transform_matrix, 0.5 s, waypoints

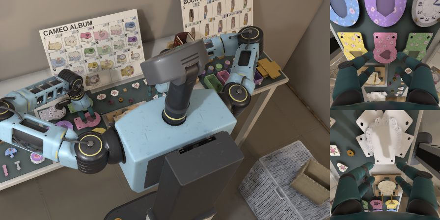R 367 -148 77, 0 10 -99, -100 0 0, 48, tips 19 -32 131, 19 32 131, -19 32 131, -19 -32 131. L 417 145 66, 0 -21 -98, 100 0 0, 48, tips 19 32 131, 19 -32 131, -19 -32 131, -19 32 131. Base. Camera -371 351 1204, 48 -36 -80, -46 -88 12
right matrix: -0.002 -1.000 -0.002 0.367 -0.995 0.002 0.104 -0.148 -0.104 0.002 -0.995 0.077; gripper: 0.048; thumb: 0.019 -0.032 0.131; index: 0.019 0.032 0.131; middle: -0.019 0.032 0.131; ring: -0.019 -0.032 0.131
left matrix: -0.001 1.000 0.000 0.417 0.979 0.001 -0.206 0.145 -0.206 0.000 -0.979 0.066; gripper: 0.048; thumb: 0.019 0.032 0.131; index: 0.019 -0.032 0.131; middle: -0.019 -0.032 0.131; ring: -0.019 0.032 0.131
base: 0.000 0.000 0.000

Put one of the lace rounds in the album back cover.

right matrix: 0.007 -1.000 -0.003 0.367 -0.994 -0.007 0.105 -0.149 -0.105 0.002 -0.995 0.041; index: 0.019 0.032 0.130; middle: -0.019 0.032 0.130; ring: -0.019 -0.032 0.130
left matrix: -0.001 1.000 0.001 0.416 0.979 0.001 -0.206 0.144 -0.206 0.001 -0.979 0.029; index: 0.019 -0.032 0.132; middle: -0.019 -0.032 0.132; ring: -0.019 0.032 0.132
